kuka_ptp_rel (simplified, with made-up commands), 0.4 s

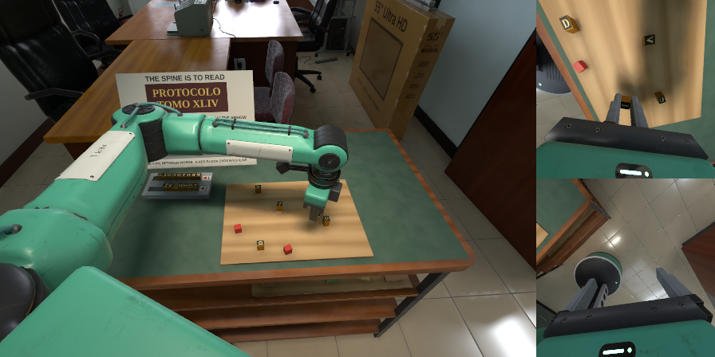R joints 154 79 -131 123 -69 103 -138, 404 -414 324, 0 0 -100, 0 -100 0, 110. L joints 78 32 -88 104 79 -88 -15, 548 98 70, 0 0 -100, 100 4 0, 17. Torso joints 557. Base. Head 25 45. Camera 128 33 600, 64 30 -71, 42 -91 0

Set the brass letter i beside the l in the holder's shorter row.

R: PTP_REL {A1 -0.09, A2 0.10, A3 -0.08, A4 0.04, A5 -0.15, A6 -0.09, A7 -0.05}
L: PTP_REL {A1 -0.73, A2 16.07, A3 0.10, A4 7.42, A5 0.24, A6 1.95, A7 -3.14}
L: GRIP(11.4)
SET_torso({t1 1.1})
